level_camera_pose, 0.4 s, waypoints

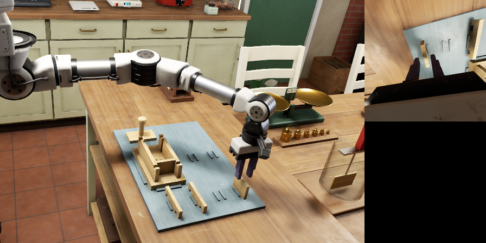R 263 663 873, 0 100 0, -92 0 -38, 28. Base. Camera 748, 6 50 86, 99 -12 0
R566666468500600500408500462028 B500500500

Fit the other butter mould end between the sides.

R566672468
